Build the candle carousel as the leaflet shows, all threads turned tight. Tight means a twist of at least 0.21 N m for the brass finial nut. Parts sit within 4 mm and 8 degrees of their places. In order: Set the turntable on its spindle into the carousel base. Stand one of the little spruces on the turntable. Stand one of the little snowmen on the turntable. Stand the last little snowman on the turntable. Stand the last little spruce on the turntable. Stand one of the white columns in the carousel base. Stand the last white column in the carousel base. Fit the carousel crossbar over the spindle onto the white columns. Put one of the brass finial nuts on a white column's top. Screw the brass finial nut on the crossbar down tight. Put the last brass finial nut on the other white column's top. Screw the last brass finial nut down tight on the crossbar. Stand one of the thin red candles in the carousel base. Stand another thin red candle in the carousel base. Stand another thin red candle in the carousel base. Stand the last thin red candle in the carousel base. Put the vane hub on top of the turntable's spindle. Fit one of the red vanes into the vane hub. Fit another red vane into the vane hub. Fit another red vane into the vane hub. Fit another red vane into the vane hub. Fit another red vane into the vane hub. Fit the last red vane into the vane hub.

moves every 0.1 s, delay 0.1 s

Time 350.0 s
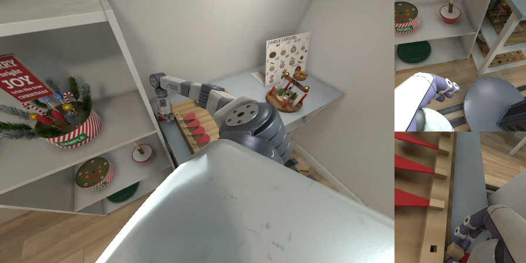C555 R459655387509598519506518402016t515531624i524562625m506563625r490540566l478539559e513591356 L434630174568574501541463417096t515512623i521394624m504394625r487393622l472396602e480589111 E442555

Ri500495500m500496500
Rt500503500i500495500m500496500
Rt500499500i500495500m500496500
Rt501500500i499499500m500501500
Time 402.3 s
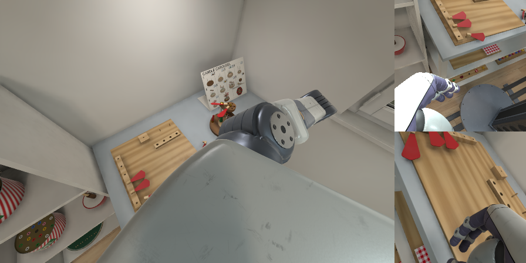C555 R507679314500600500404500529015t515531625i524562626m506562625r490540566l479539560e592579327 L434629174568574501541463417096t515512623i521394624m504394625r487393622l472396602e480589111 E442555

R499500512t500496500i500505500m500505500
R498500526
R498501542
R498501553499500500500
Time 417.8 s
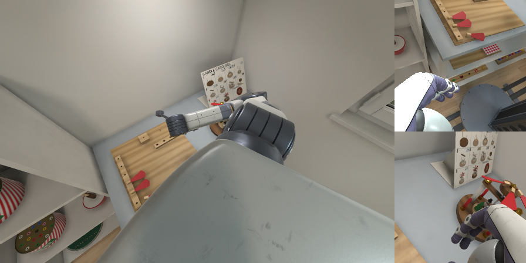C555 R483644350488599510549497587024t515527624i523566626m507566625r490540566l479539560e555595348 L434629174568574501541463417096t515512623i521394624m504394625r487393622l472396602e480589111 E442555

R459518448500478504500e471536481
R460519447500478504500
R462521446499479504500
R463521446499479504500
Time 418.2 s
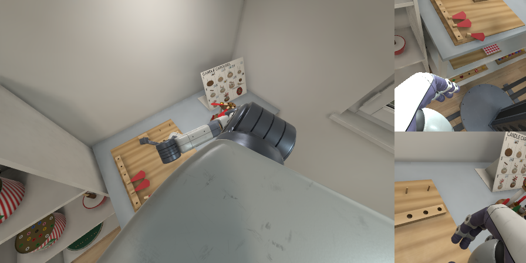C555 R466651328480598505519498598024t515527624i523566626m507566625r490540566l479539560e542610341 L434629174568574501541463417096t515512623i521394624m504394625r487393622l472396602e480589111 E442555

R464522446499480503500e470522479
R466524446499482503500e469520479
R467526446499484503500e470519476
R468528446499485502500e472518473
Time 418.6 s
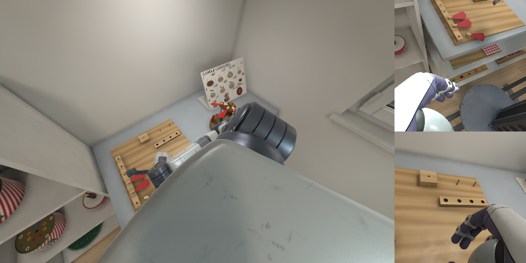C555 R450660305475597498491499600024t515527624i523566626m507566625r490540566l479539560e529620332 L434629174568574501541463417096t515512623i521394624m504394625r487393622l472396602e480589111 E442555

R469528451499487502500e473516473
R471529456498489502500e475514473
R477525468499493501500e481510479
R484519479499496501500e487505485
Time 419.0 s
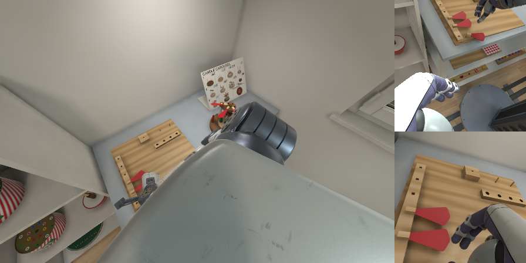C555 R437672284474596492472500596024t515527624i523566626m507566625r490540566l479539560e518627321 L434629174568574501541463417096t515512623i521394624m504394625r487393622l472396602e480589111 E442555

R492511490
R498504497500499500500
hold
hold
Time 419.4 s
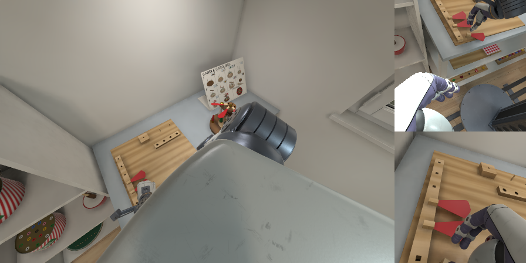C555 R433677278474596491468500595024t515527624i523566626m507566625r490540566l479539560e514628316 L434630174568574501541463417096t515512623i521394624m504394625r487393622l472396602e480589111 E442555

hold
R500509500
R500518500499500499500
R501523499
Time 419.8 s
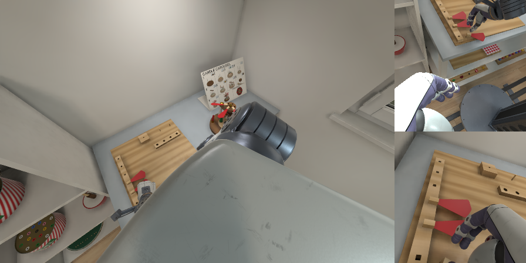C555 R433680278474596491468500595024t515527624i523566626m507566625r490540566l479539560e514628316 L434630174568574501541463417096t515512623i521394624m504394625r487393622l472396602e480589111 E442555

R501522500500501499500
R501519500
R500514500500500500500
R500508499
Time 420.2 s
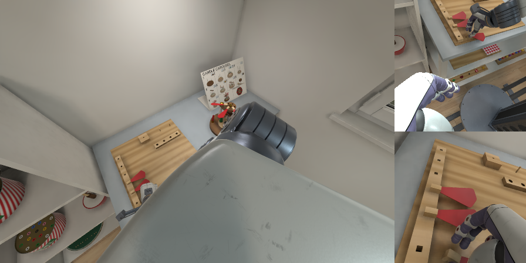C555 R433688278475596491469501595024t515527624i523566626m507566625r490540566l479539560e515629314 L434629174568574501541463417096t515512623i521394624m504394625r487393622l472396602e480589111 E442555

hold
hold
Rt500505500i500494500m500495500
hold
Rt500505500i500494500m500495500
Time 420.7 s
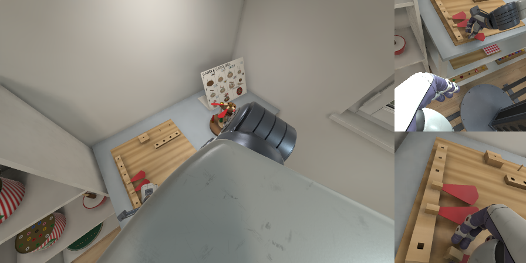C555 R433690278475596490468501595023t515528624i523566626m507566625r490540566l479539560e515630313 L434629174568574501541463417096t515512623i521394624m504394625r487393622l472396602e480589111 E442555

Rt500504500i500493499m500495500
Rt500504500i500494500m500495500
Rt500504500i500494500m500495500
Rt500499500i500500499m500495500
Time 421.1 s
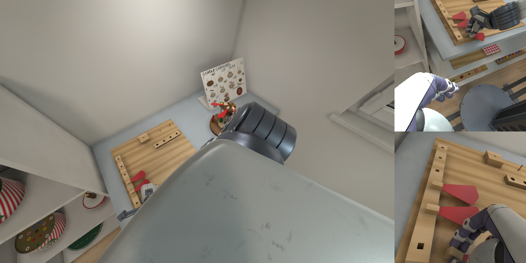C555 R433690278475596490468501595010t515533625i524558626m507559625r490540566l479539560e515630313 L434629174568574501541463417096t515512623i521394624m504394625r487393622l472396602e480589111 E442555

Rt501504499i500497499m500499499
Rt501510497i499496498m499498498r500500498l500501498
Rt501513496i499495499m499498498r500500497l500500497
Ri499495498m499496498l501500497
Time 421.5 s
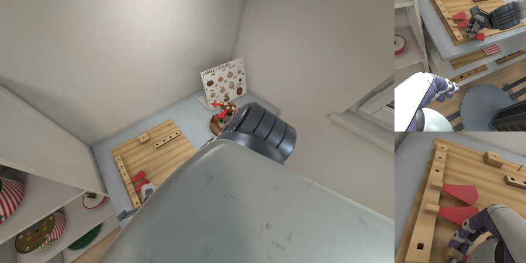C555 R433690278475596490468501595008t515534624i524556626m506558625r490540565l479539559e515630313 L434629174568574501541463417096t515512623i521394624m504394625r487393622l472396602e480589111 E442555

Ri499494498m500495498r500500497l501500497
Rt501510497r500500497
Rl500500498
Rr500500497l500500498
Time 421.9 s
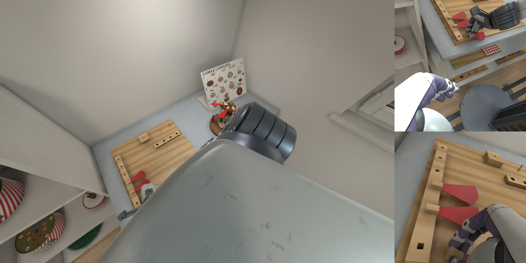C555 R433690278475596490468501595007t515534624i524556626m506558625r491540562l479539556e515630313 L434629174568574501541463417096t515512623i521394624m504394625r487393622l472396602e480589111 E442555

hold
R500494500r499500497l500501498e497498504
R500483501
R502469506500501500500
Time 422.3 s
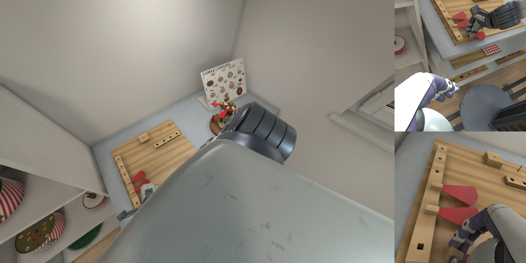C555 R433688278475596490468501595008t515534624i524556626m506558625r490540558l479540553e515629314 L434629174568574501541463417096t515512623i521394624m504394625r487393622l472396602e480589111 E442555

R505458514500502499500r500501499l500501499
R510452525501503499500e506490524
R516453535501503498500e511485531
R522457544501504498500r500501499l500501499e519482535
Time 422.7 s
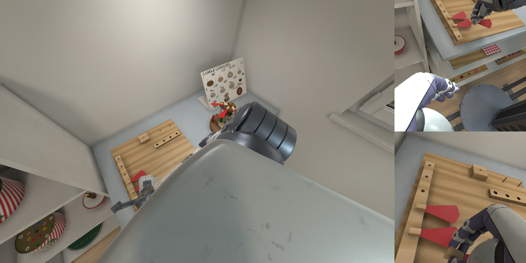C555 R436670286475597492471501596007t515534624i524556626m506558625r490541557l478541552e516627320 L434629174568574501541463417096t515512623i521394624m504394625r487393622l472396602e480589112 E442555

R525463549501504498500e525479535
R528468550501505498500e529476535
R531471551501505498500r500502499e533471534
R533474550501506497500e536468532
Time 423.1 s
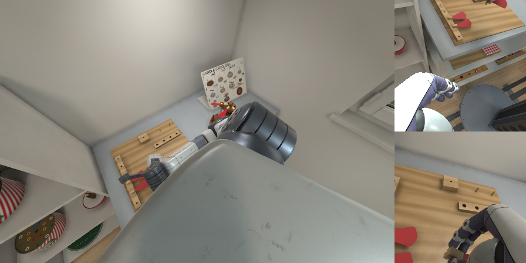C555 R447655305477597494477501597007t515534624i524556626m506558625r490541556l478542551e526618334 L434629174568574501541463417096t515512623i521394624m504394625r487393622l472396602e480589111 E442555

R535476551501506497500e539463530
R536479550501506497500e541457528
R538481550501506497500e542451526
R540482549501507497500e543443523
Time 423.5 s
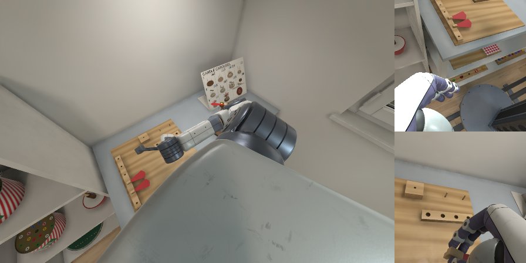C555 R462646327481598497486500599007t515534624i524556626m506558625r490543556l478542551e542603347 L434629174568573501541463417096t515512623i521394624m504394625r487393622l472396602e480589111 E442555

R541483548501507497500e541436519
R542484547501507497500
R545485547501507497500
R547486546501507497500
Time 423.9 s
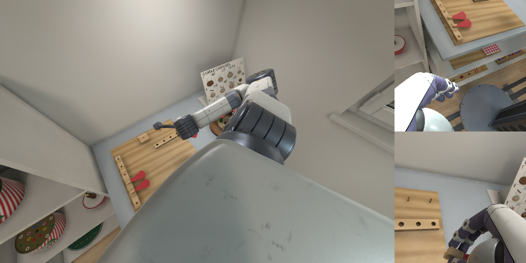C555 R479639347485599500495500600007t515534624i524556626m506558625r490543556l478542551e559577355 L434630174568574501541463417096t515512623i521394624m504394625r487393622l472396602e480589111 E442555

R547487544501507497500
R548488544501507497500
R550489543500506497500
R552490542500506497500e505435480
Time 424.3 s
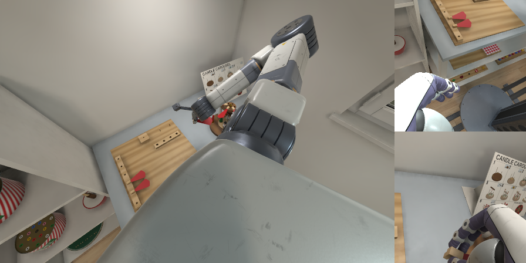C555 R499634365489599502505499600007t515534624i524556626m506558625r490543556l478542551e568542355 L434630174568574501541463417096t515512623i521394624m504394625r487393622l472396602e480589111 E442555

R553491540500506497500
R553492538501506497500
R555493537501505497500
R556495535500505498500
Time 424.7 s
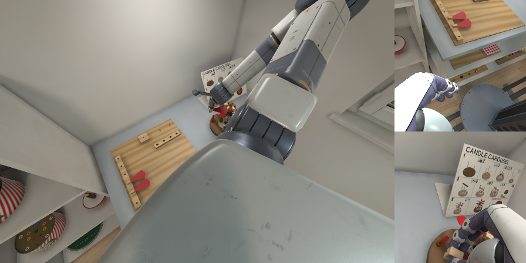C555 R521630381493600503513498599007t515534624i524556626m506558625r490543556l478542551e569518347 L434629174568574501541463417096t515512623i521394624m504394625r487393622l472396602e480589111 E442555

R558496534500505498500
R557498531500504498500
R556501527500503498500e503494494
R549505522500503498500
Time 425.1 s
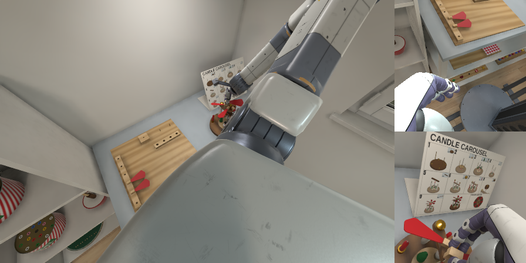C555 R545629395495600503519498598007t515534624i524556626m506558625r490543556l478542551e571510341 L434629174568574501541463417096t515512623i521394624m504394625r487393622l472396602e480589111 E442555

R537509516
R523514510
R510518504
R502516500
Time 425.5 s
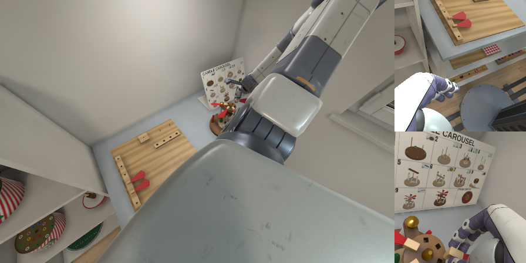C555 R558633401496600503521498598007t515534624i524556626m506558625r490543556l478542551e573513341 L434629174568574501541463417096t515512623i521394624m504394625r487393622l472396602e480589111 E442555

R499509499t502510497i498493498
hold
hold
R501502498503500500500
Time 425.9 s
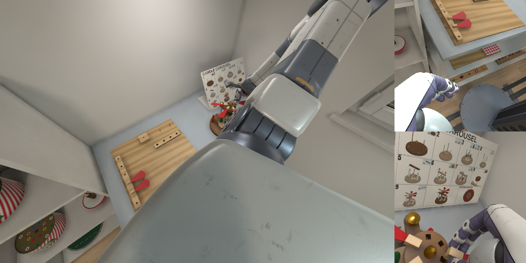C555 R558637401497600503521497598007t515534624i523556626m506557625r490543556l478542551e575517342 L434629174568574501541463417096t515512623i521394624m504394625r487393622l472396602e480589111 E442555

R502505497505500501500
R501506498
R500505499
R499504500
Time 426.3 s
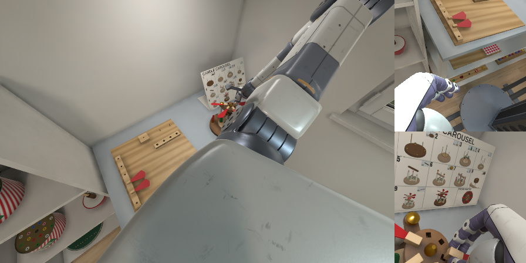C555 R559638400496600508521493597007t515534624i523556626m506557625r490543556l478542551e577519341 L434629174568574501541463417096t515512623i521394624m504394625r487393622l472396602e479589111 E442555

R499504500
R500505500
R501506500
hold
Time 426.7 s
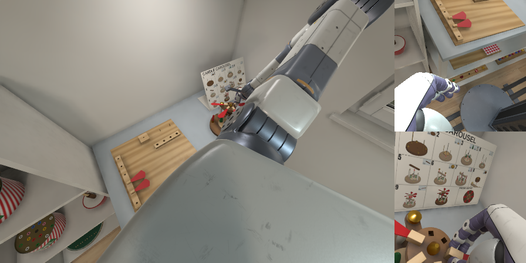C555 R559640400496600508521493598007t515534624i523556626m506557625r490543556l478542551e578521342 L434629174568574501541463417096t515512623i521394624m504394625r487393622l472396602e480589111 E442555

hold
hold
hold
R500503500501499501500
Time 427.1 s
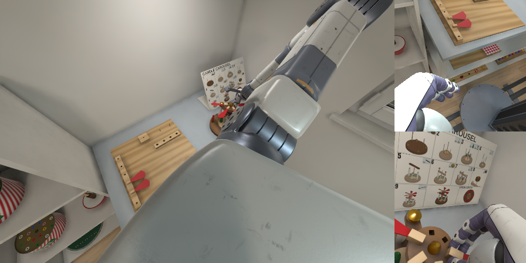C555 R559641400496600508521493597007t515534624i523556626m506557625r490543556l478542551e578522342 L434629174568574501541463417096t515512623i521394624m504394625r487393622l472396602e480589111 E442555

R501506500
R501506500500499501500
hold
R500500500
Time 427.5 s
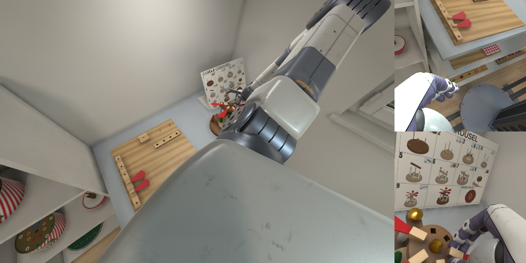C555 R559643400494600508520493598007t515534624i523556626m506557625r490543556l478542551e578523342 L434629174568574501541463417096t515512623i521394624m504394625r487393622l472396602e480589111 E442555

hold
hold
hold
Rt501508498i499495498m500497499
Rt500503499i500498499m500499499
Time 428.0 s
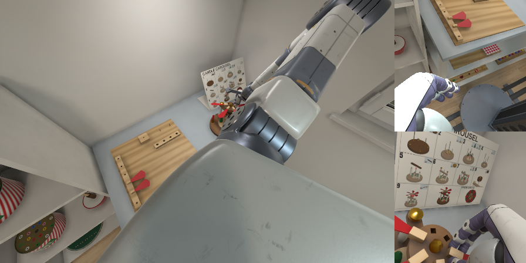C555 R559643400494600508520493598007t515534624i523556626m506557625r490543556l478542551e578523342 L434629174568574501541463417096t515512623i521394624m504394625r487393622l472396602e480589111 E442555

Rt500499500i500501500m500501500
Rt500497500i500503500m500503500
Rt500497500i500503500m500503500
hold
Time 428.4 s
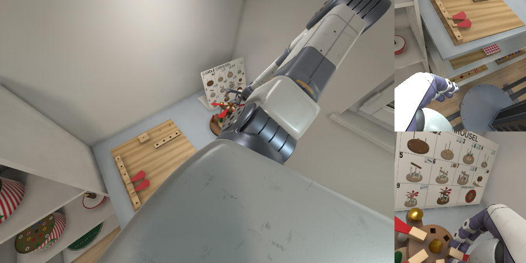C555 R559643400494600508520493598011t515532624i524558626m507559625r490543556l478542551e578523342 L434629174568574501541463417096t515512623i521394624m504394625r487393622l472396602e480589111 E442555

Rt500501500i500504500m500502500r500498502l500499502
Rr500499504l501498503
R500498500i500502500r500497505l501498506
R500489500r500499506l500499503
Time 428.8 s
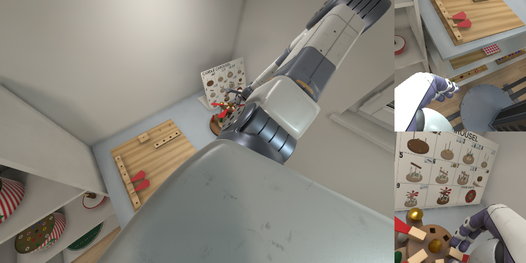C555 R559643400494600508520493598015t515532624i524562626m507562625r490542558l478540553e578523342 L434629174568574501541463417096t515512623i521394624m504394625r487393622l472396602e480589111 E442555

R499479499t500495500i500504500m500505500
R493475495r500500504l500500502
R484478489500498500500
R470488480500497501500r500500502e494488498
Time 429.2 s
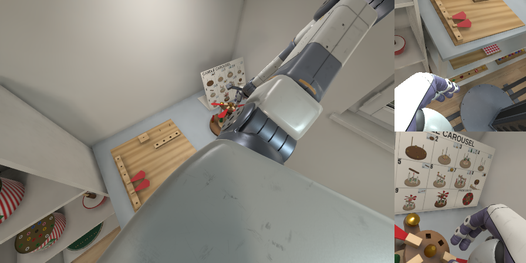C555 R558636399495600508520493598021t515529624i524565626m507565625r490540564l478540556e578518339 L434629174568574501541463417096t515512623i521394624m504394625r487393622l472396602e480589111 E442555

R457498472500496500500l500500502
R448508467499494500500
R445514465499493500500
R445517464499492501500l501499501
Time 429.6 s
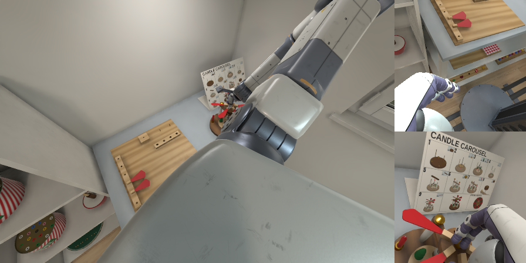C555 R542634389494600508514493599024t514527624i524566626m507567625r490540566l478540559e576516341 L434629174568574501541463417096t515512623i521394624m504394625r487393622l472396602e480589111 E442555

R444518462499492501500
R444518463499491500500
R445519464499490500500
R445520464499490500500
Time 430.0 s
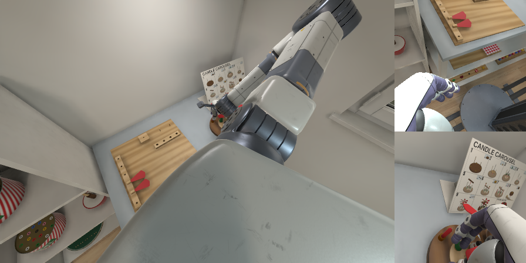C555 R516642372493600505501495600024t514527624i524566626m507567625r490540566l479539560e573536351 L434629174568574501541463417096t515512623i521394624m504394625r487393622l472396602e480589111 E442555

R446521464499490501500
R446521464499489501500
R445520464499489500500
R444520464499489500500
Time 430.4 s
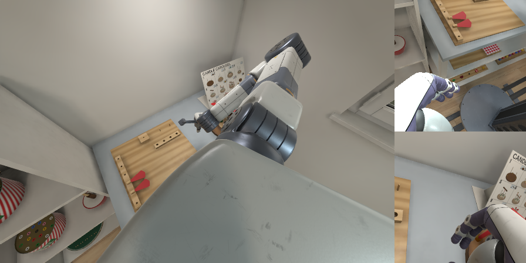C555 R497650358492600503488496599024t514527624i524566626m507567625r490540566l479539560e567555356 L434629174568574501541463417096t515512623i521394624m504394625r487393622l472396602e480589111 E442555

R445520464499489500500
R445520464499489500500
R445519464499489500500
R445519464499489500500e454548490
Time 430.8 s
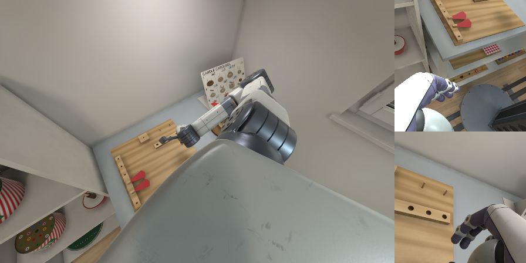C555 R474658343492600500472497596024t514527624i524566626m507567625r490540566l479539560e553582356 L434629174568574501541463417096t515512623i521394624m504394625r487393622l472396602e480589111 E442555

R446519463499489500500e452542487
R444518463499489500500e450539484
R445517463499490500500e450535481
R444516463500491500500e448530478
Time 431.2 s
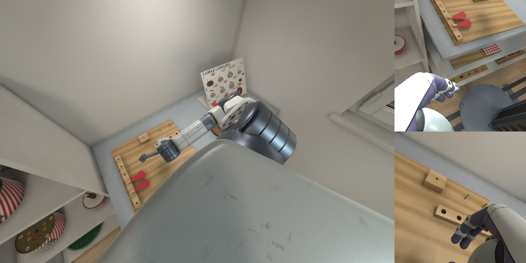C555 R448666326493600498456499590024t514527624i524566626m507567625r490540566l479539560e528604349 L434629174568574501541463417096t515512623i521394624m504394625r487393622l472396602e480589111 E442555

R444515463500492500500e448525475
R444514462499492500500e448520473
R445512463499493500500e450516472
R447509465499494501500e452512471
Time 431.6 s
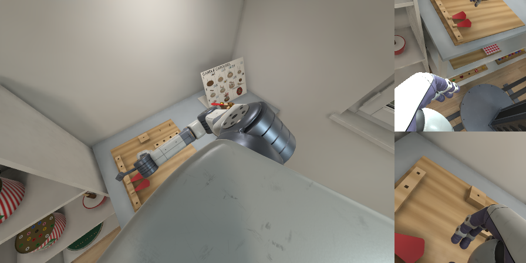C555 R425673310494600496446500584024t514527624i524566626m507567625r490540566l479539560e507613338 L434629174568574501541463417096t515512623i521394624m504394625r487393622l472396602e480589111 E442555

R451506468500495501500e456508471
R463503475500497500500e466504476
R475501483500498500500e477501483
R488501492
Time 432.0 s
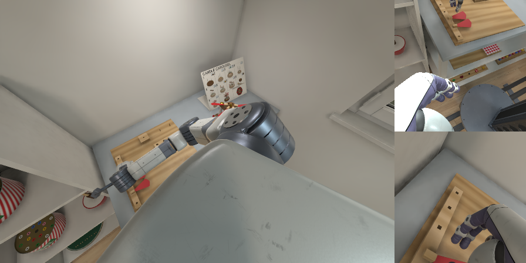C555 R408675299494600496441500581024t514527624i524566626m507567625r490540566l479539560e494615329 L434629174568574501541463417096t515512623i521394624m504394625r487393622l472396602e480589111 E442555

R496500498
hold
hold
R500500500
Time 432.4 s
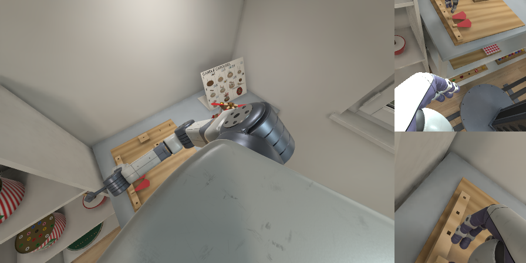C555 R405675297494600495440500580024t514527624i524566626m507567625r490540566l479539560e491615327 L434629174568574501541463417096t515512623i521394624m504394625r487393622l472396602e480589111 E442555

R500505499
R501514499
R501521499
R501524499
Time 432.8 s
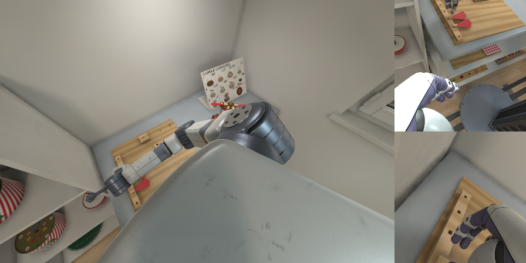C555 R405677297494600495440500580024t514527624i524566626m507567625r490540566l479539560e491616326 L434629174568574501541463417096t515512623i521394624m504394625r487393622l472396602e480589111 E442555

R500522499
R500518500
R500512500
R501505500
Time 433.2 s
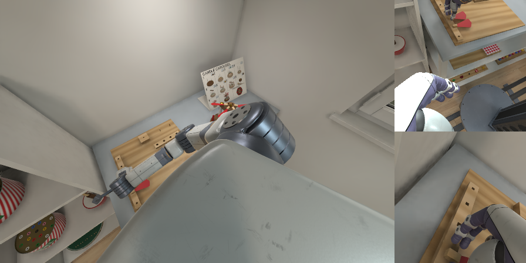C555 R405686297494600495440500580024t514527624i524566626m507567625r490540566l479539560e492618323 L434629174568574501541463417096t515512623i521394624m504394625r487393622l472396602e480589111 E442555

hold
hold
Rt501505500i500494500m500495500
hold
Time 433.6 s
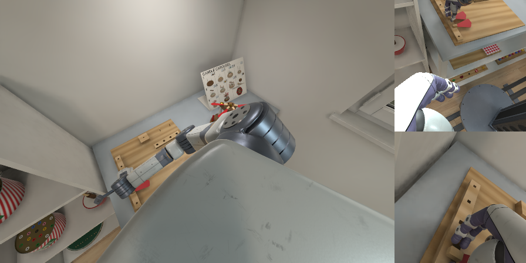C555 R405688297494600495440500580024t514527624i524566626m507567625r490540566l479539560e492618322 L434629174568574501541463417096t515512623i521394624m504394625r487393622l472396602e480589111 E442555

Rt500505500i500493499
Rt500505500i500493499m500495500
Rt500504500i500494500m500495500
Rt500504500
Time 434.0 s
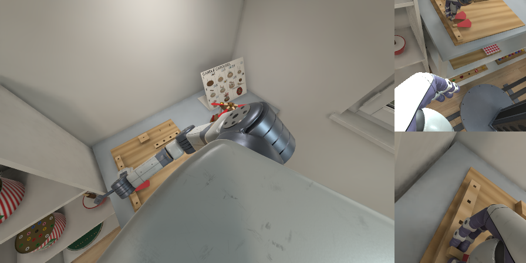C555 R405688297494600495440500580011t515533625i524558625m507560625r490540566l479539560e492618322 L434629174568574501541463417096t515512623i521394624m504394625r487393622l472396602e480589111 E442555

Rt500499500i500501500m500495500
Rt500504499i499497499m500499500
Rt501509497i499495498m499498498r500500498l500501498
Rt501513496i499493498m499498498r500500497l501500497
